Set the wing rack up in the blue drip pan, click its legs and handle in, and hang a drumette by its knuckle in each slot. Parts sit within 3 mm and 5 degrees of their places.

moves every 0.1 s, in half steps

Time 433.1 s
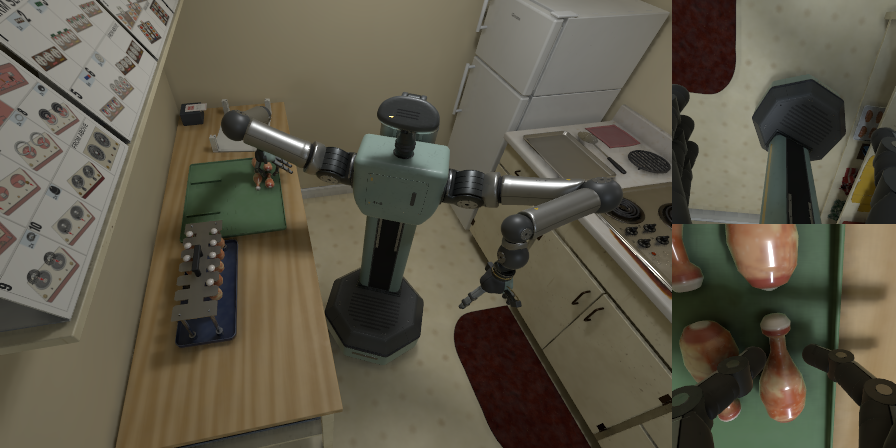C547 R426767577504600501598496519025t500478645i523603629m500520646r477602629e423662510 L624744396501600499403501476126t500576645i523426647m500426647r477426647e687663430

R501530503t500503499i500499500m500496499r500500499
R502514501t500508498i500498502m500488496r500497502
R503508502t500498501i500504496m500500501r500501499
Ri500504496m500504502r500501500
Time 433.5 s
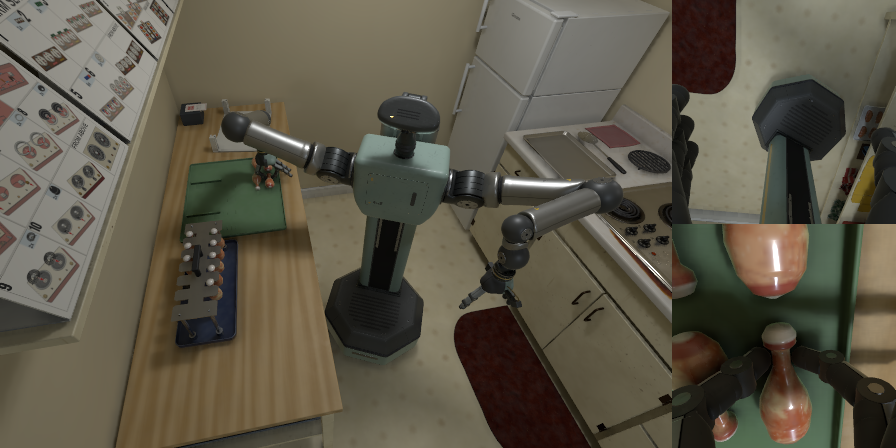C547 R426771577503600501598497520014t500481643i523599632m500513644r477601630e422664511 L624744396501600499403501476126t500576645i523426647m500426647r477426647e687663430

Rt500496502
Rt500496502i500504496r500501500
Ri500504496
R502502501t500496502i500504496
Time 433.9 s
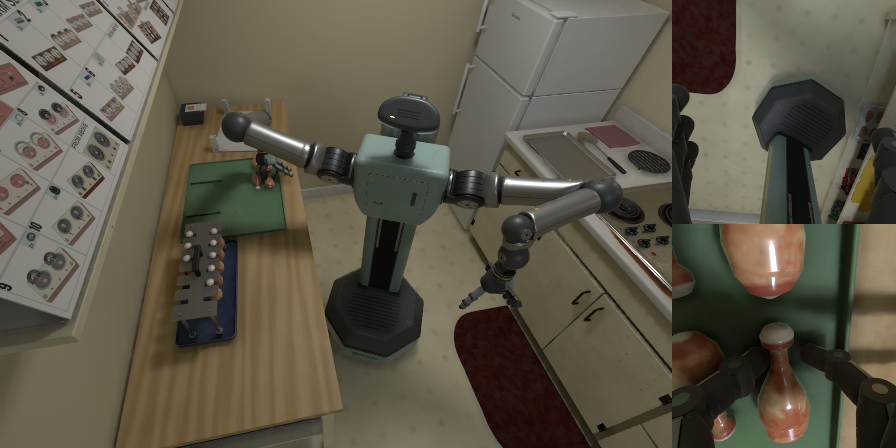C547 R426771577502600501598497520022t500480644i523600632m500520647r477602630e422664511 L624744396501600499403501476126t500576645i523426647m500426647r477426647e687663430

R501498503r500501499
R501498503t500496502
hold
hold
Rt500503500i500504497m500496500
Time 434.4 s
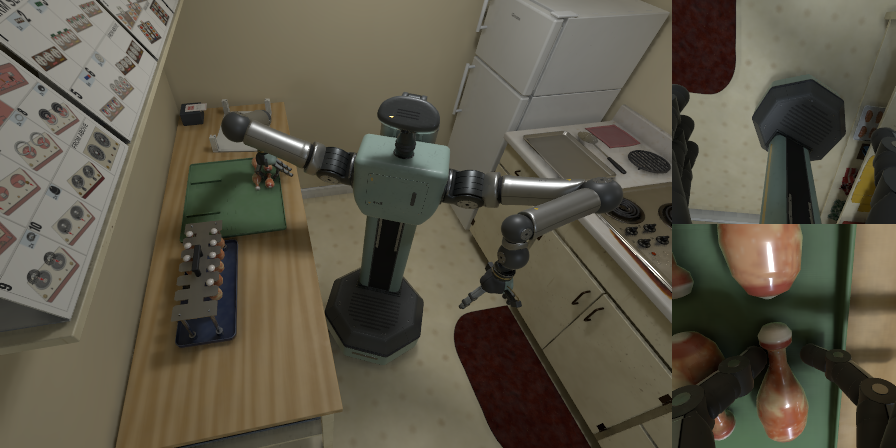C547 R427770577503600501598497520024t500478645i523599632m500520647r477601630e422664511 L624744396501600499403501476126t500576645i523426647m500426647r477426647e687663430

Rt500506500m500494500
hold
R502500501t500506500m500494500
Rt500507499
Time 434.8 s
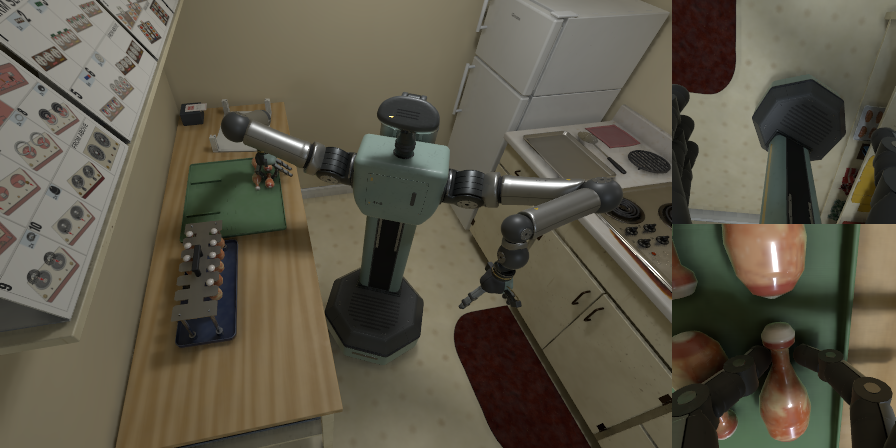C547 R426770577503600501598497520014t500482646i523602629m500514647r477601630e422663511 L624744396501600499403501476126t500576645i523426647m500426647r477426647e687663430

Rt500504498i500499500m500496498r500501499
Rt500506498i500496503m500493497r500498501
Ri500494505r500497503
R502494501r500496503
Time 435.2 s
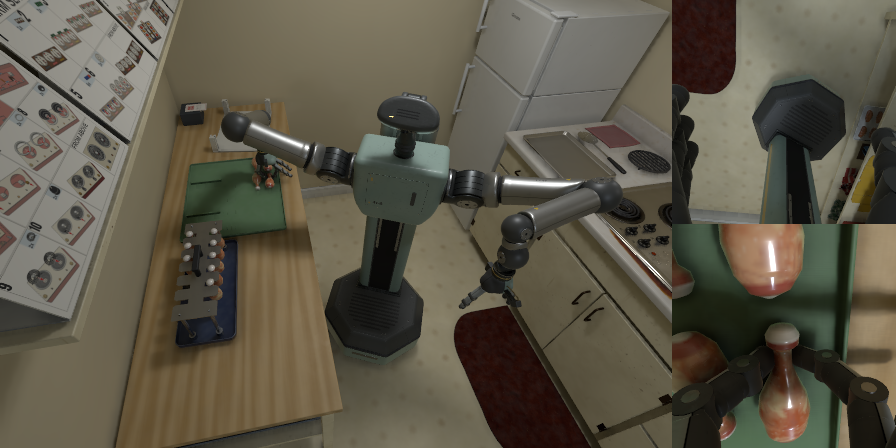C547 R426770577503600501598496520008t500485645i523599632m500511646r477598633e422663511 L624744396501600499403501476126t500576645i523426647m500426647r477426647e687663430

R503488499i500495504
R500484500i500494505r500498501
R501478503i500494505r500496503
R501474505r500495504
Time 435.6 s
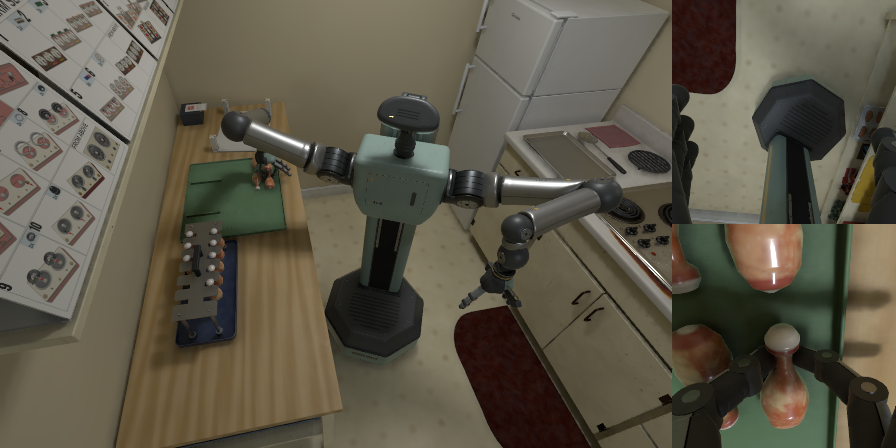C547 R426767577503600501598496520008t500486645i523593637m500511646r477595635e423662510 L624744396501600499403501476126t500576645i523426647m500426647r477426647e687663430

R499472509i500499500r500495504
R498470511i500503498r500498501
R499468509t500503499m500495499r500501499
R502470501
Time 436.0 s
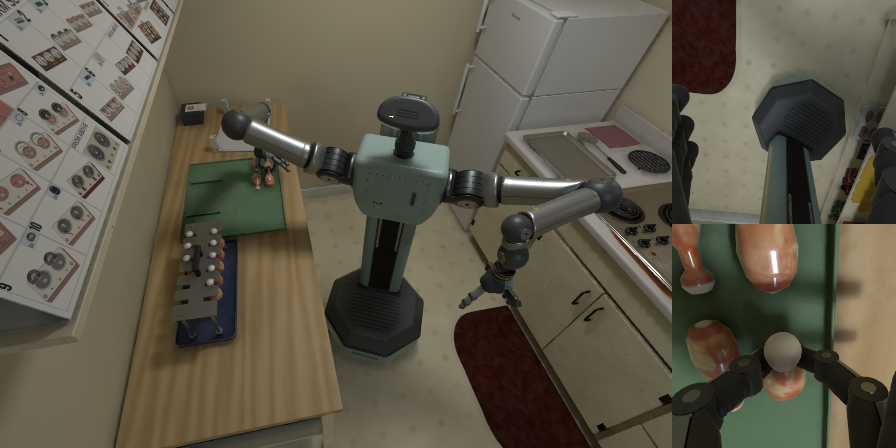C547 R426761578504600502598496520008t500486645i523592638m500511646r477591638e423660509 L624744396501600499403501476126t500576645i523426647m500426647r477426647e687663430

R502472492i500503497r500499500
R506476481503500502500
R509482468512500502500
R512486459519500504500
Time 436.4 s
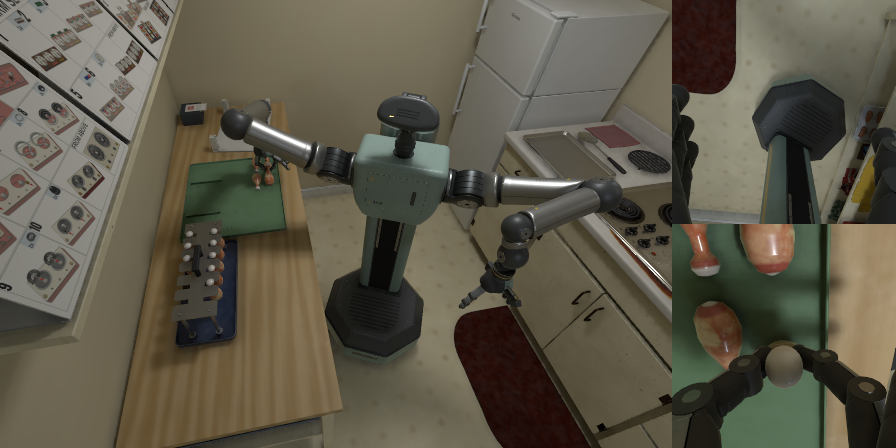C547 R427756574502600506598497520007t500486645i523591638m500511647r477590639e425656501 L624743396501600499403501476126t500576645i523426647m500426647r477426647e687663430

R512490454521500503500
R512496459520500502500
R510500467517500503500
R507500479512500502500
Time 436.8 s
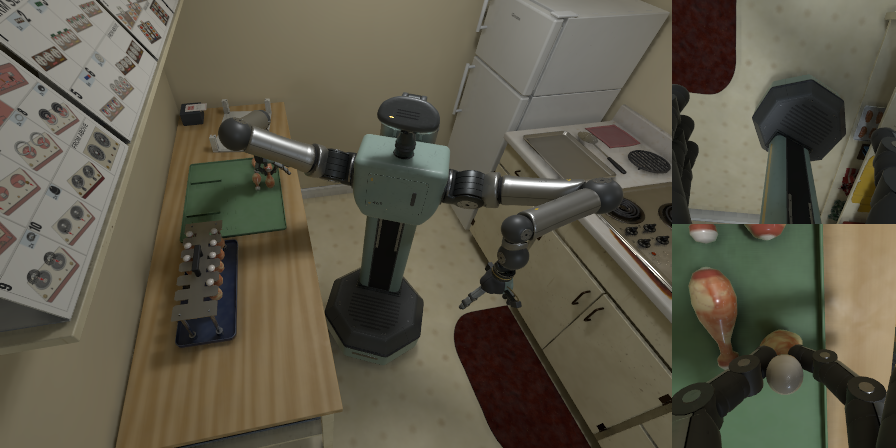C547 R429755565499598520598497519007t500486645i523591639m500510647r477590639e428653484 L624744396501600499403501476126t500576645i523426647m500426647r477426647e687663430

R505500491
hold
hold
hold
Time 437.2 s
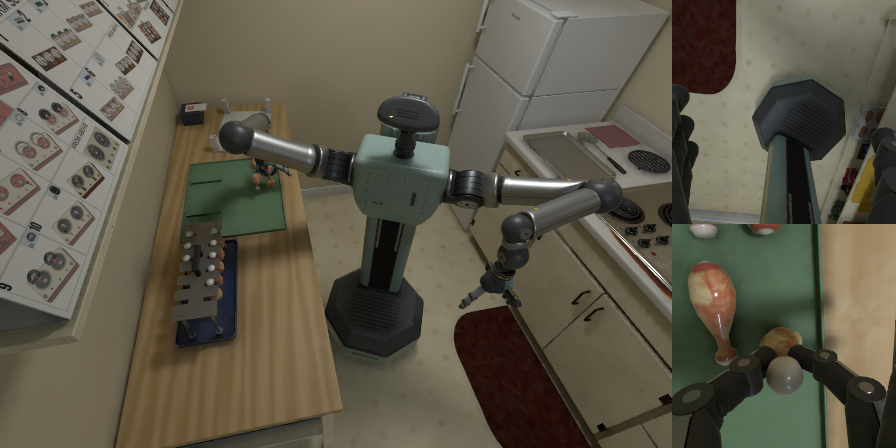C547 R429755564499597523598497519007t500486645i523591639m500510646r477590639e429653480 L624744396501600499403501476126t500576645i523426647m500426647r477426647e687663430

hold
Ri500504497m500497499r500501500
Rt500501500i500502499m500499500
Rt500499500i500501500m500501500r500499500
Rr500499500
Rt500499500m500501500
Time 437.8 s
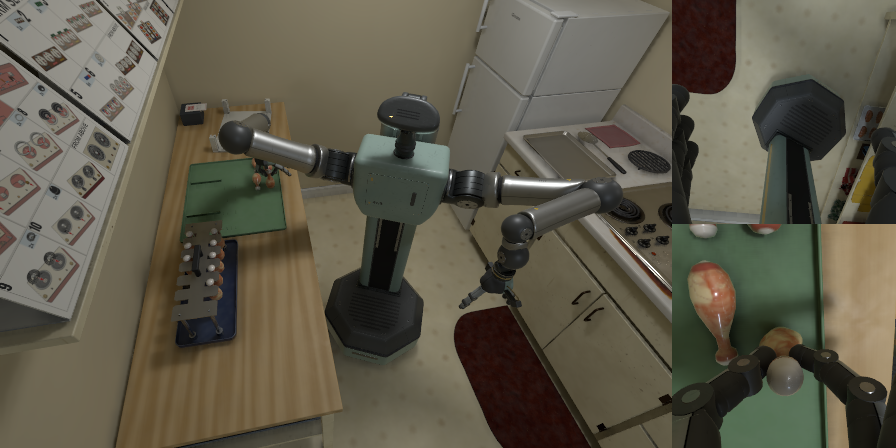C547 R429755564499597523598496519009t500485645i523590639m500512647r477589639e429653480 L624744396501600499403501476126t500576645i523426647m500426647r477426647e687663430

Rt500498500m500501500
Rt500496500m500503500
Rt500493500i500505497m500508500r500504498
Rt500491500i500509493m500511500r500507495
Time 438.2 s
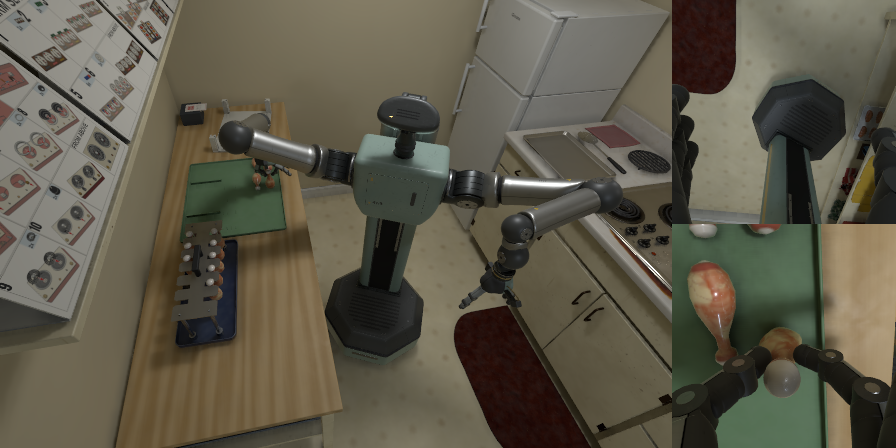C547 R429755564499597523598496519018t500480645i523592638m500516647r477592637e429653480 L624744396501600499403501476126t500576645i523426647m500426647r477426647e687663430

Rt500489500i500509493m500512500r500508494
Rt500488500i500508494m500512500r500508494
Ri500505495m500509500
Ri500503497r500504497
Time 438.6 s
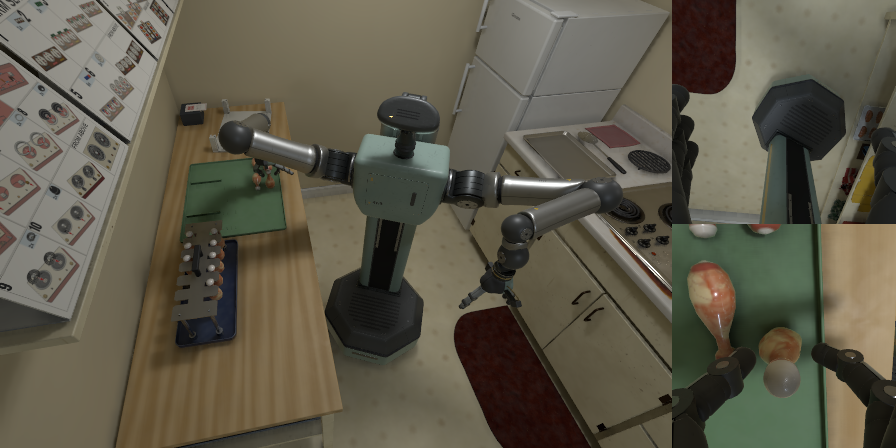C547 R429755564499597523598496519043t500469645i523599632m500529647r477601631e429653480 L624744396501600499403501476126t500576645i523426647m500426647r477426647e687663430

Ri500504497
Rr500501499
hold
R501500503500502500500i500501499
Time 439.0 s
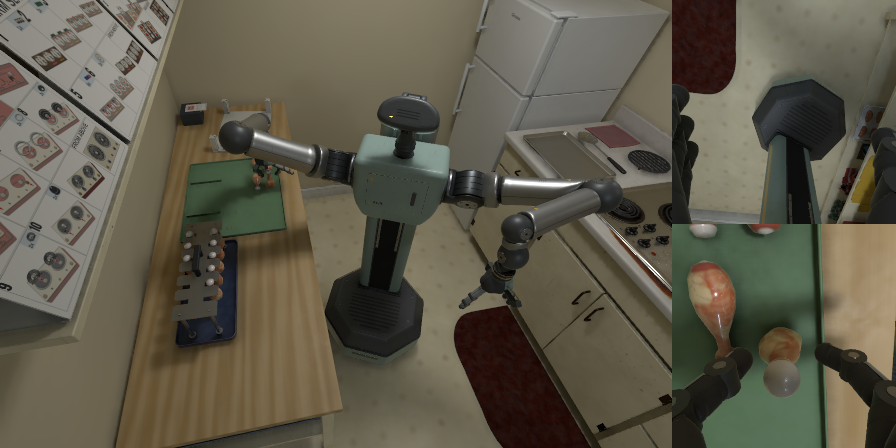C547 R429755564499597523598496519046t500467645i523603629m500531647r477602630e429653480 L624744396501600499403501476126t500576645i523426647m500426647r477426647e687663430

R501500503499512502500
R502498501498528503500
R500496500494552506500
R500494500491574508500
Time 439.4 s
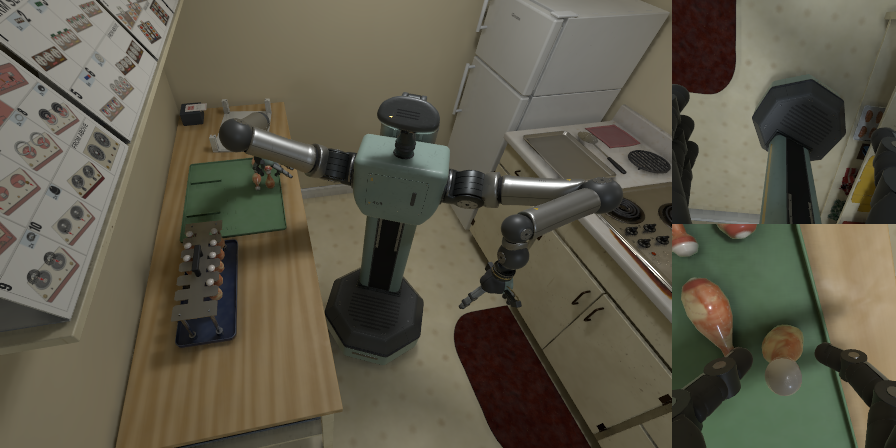C547 R429755564502598519600500490046t500467645i523602629m500531647r477602629e429652482 L624744396501600499403501476126t500576645i523426647m500426647r477426647e687663430

R499492502490586510500
R500492500490592510500e510470538
R500490500490594510500
R500486500490592510500
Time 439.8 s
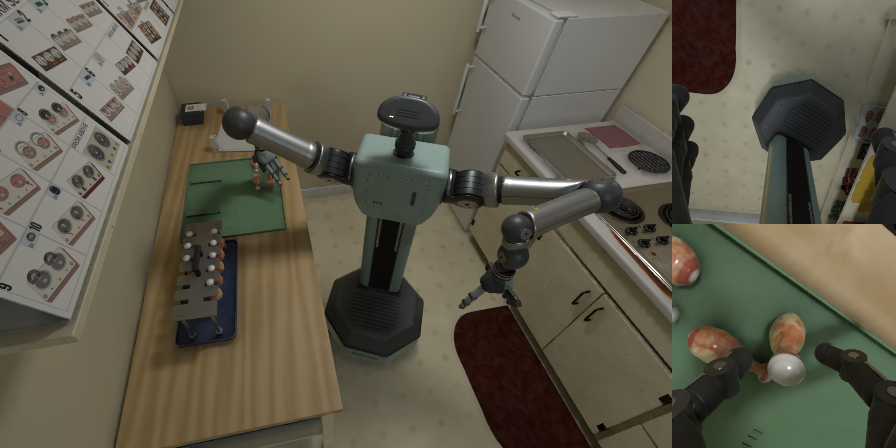C547 R429753564503600509571504429046t500467645i523602629m500531647r477602629e431647490 L624744396501600499403501476126t500576645i523426647m500426647r477426647e687663430

R502486501490590510500
R502488501491582508500
R502490501493560505500
R500492500495540504500
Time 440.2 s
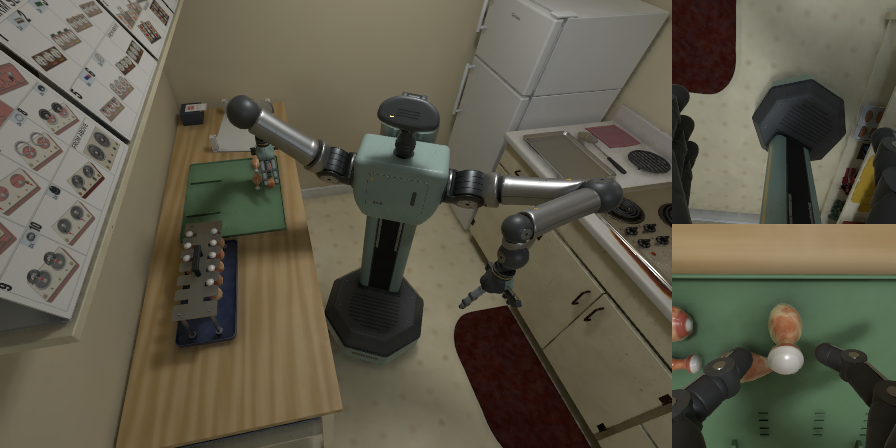C547 R429750563500600501525501403046t500467645i523602629m500531647r477602629e434642497 L624744396501600499403501476126t500576645i523426647m500426647r477426647e687663430

R500496500498520503500
hold
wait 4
R501500503
hold
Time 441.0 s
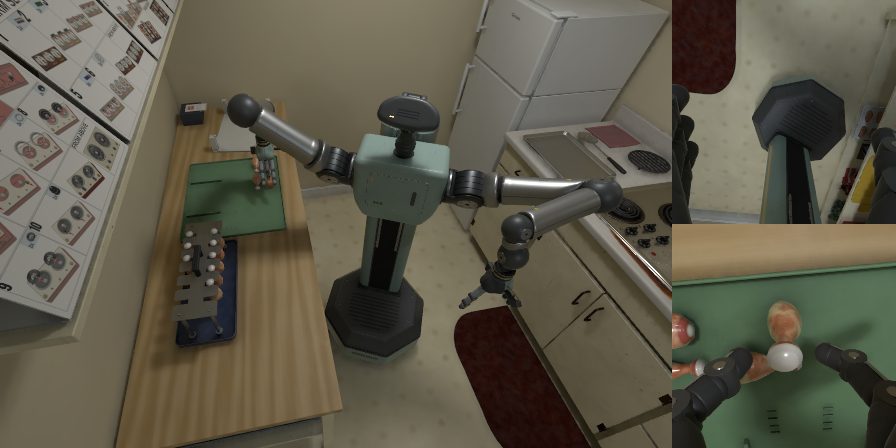C547 R429750563499600501519501402046t500467645i523602629m500531647r477602629e435641497 L624744396501600499403501476126t500576645i523426647m500426647r477426647e687663430

hold
R504500500t500502500m500498500
R507500500498500499500t500505500m500494500
Rt500509500m500491500
Rt500511500m500489500
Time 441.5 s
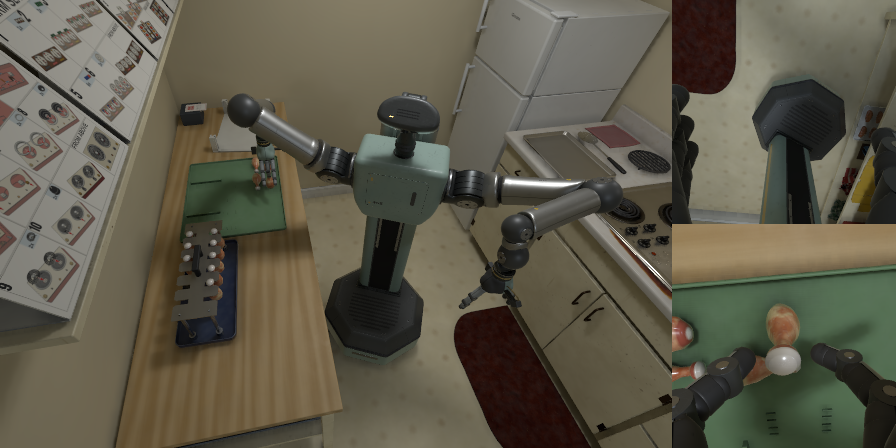C547 R430750563499600500519500402037t500471645i523602629m500526647r477602629e435641498 L624744396501600499403501476126t500576645i523426647m500426647r477426647e687663430

Rt500506500m500498500
Rt500505499i500498501m500493498r500499501
Rt500501500i500500499m500498500r500501500
Rt500504500i500501499m500495500
